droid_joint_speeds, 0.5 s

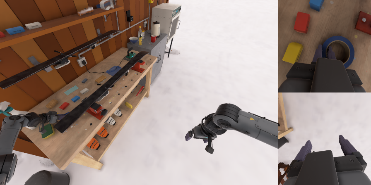R joints 101 52 -118 106 -70 2 143, 459 -307 139, 0 0 -100, 0 -100 0, 94. L joints 41 49 -8 24 -60 -13 14, 565 653 30, 55 -13 -82, -24 -97 -1, 21. Torso joints 528. Base. Camera 237 8 778, 65 7 -76, 10 -99 0

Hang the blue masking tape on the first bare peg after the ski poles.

[0.00, 0.00, 0.00, 0.00, 0.00, 0.00, 0.00, 0.00, -0.71, 0.34, 0.36, 0.93, -0.06, 0.21, 0.63, 1.00, -0.001, 0.000, 0.000, 0.000]
